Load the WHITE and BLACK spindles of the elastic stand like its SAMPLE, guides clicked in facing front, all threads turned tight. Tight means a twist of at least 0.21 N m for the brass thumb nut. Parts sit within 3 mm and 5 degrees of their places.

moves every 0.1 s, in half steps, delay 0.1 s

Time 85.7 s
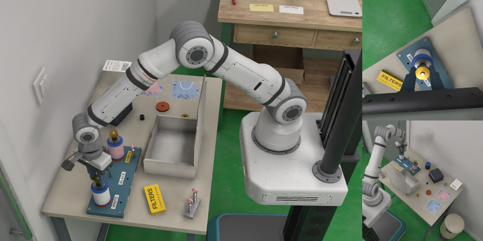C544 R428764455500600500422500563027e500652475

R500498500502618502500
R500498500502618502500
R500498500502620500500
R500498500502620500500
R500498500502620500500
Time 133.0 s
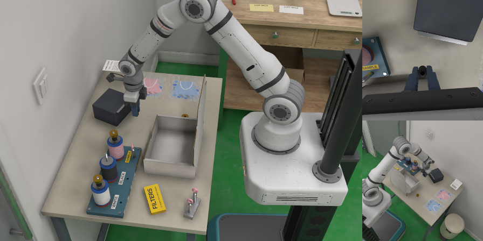C544 R450773542500600501518499598017e508647522

R471426391500480498500
R469434387498480498500
R466444383498480500500
R464452382498482500500
R460464380500482500500
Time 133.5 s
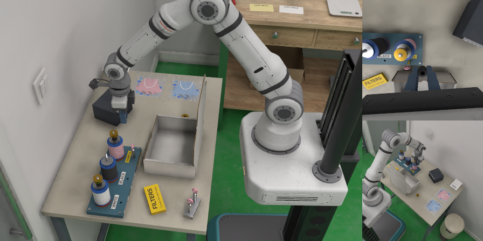C544 R442756513500600501500499600017e513638505

R454474379500484500500
R453488389498486500500
R457500407498490500500
R467510434498494500500
R478512455500496500500
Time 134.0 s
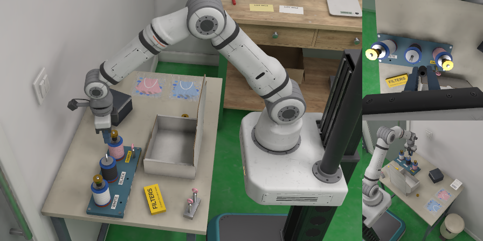C544 R432752486500600500489500599017e509640492

R489508475
hold
hold
R500500500
hold
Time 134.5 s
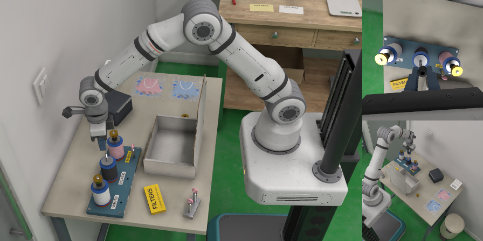C544 R430753481500600500487500599017e507643489

R502502498
R505508495
R509516491
R507520493
R504520497
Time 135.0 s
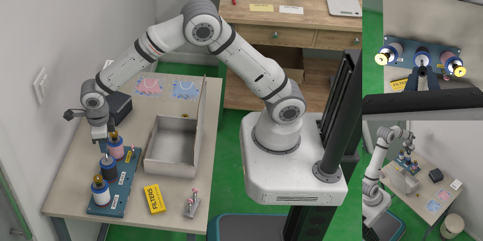C544 R431755480500600501487500599017e506643488

R502514500
R500510500
R500508500
R500510500
R500512500
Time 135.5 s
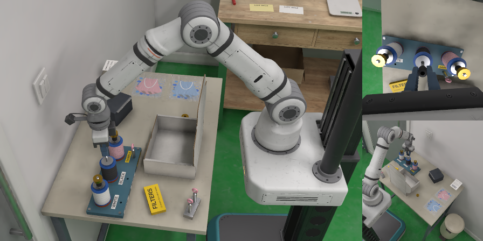C544 R431759480500600501487500599017e505645488

R500510500
R500506500
hold
hold
R502502500
R502518500
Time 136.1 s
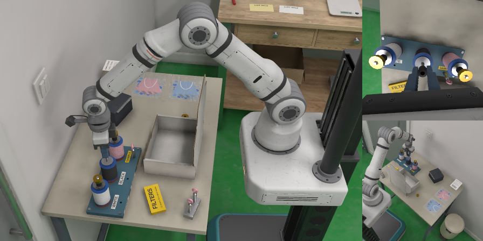C544 R431761480500600500487500599017e504646488

R500534500
R500538500
R500532500500500500511
R500532500
hold
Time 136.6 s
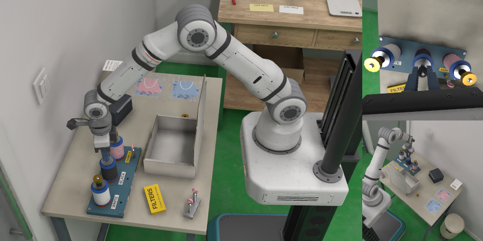C544 R431764480499600501487499599017e502647487

R500522500
hold
hold
hold
hold
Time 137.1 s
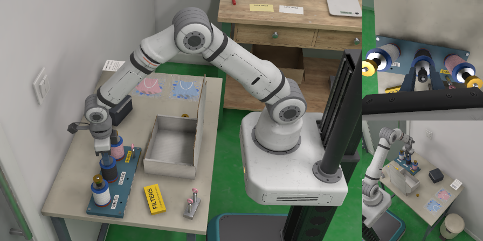C544 R431768480500600501487499599028e501649487

hold
hold
hold
R500482500
R500464500
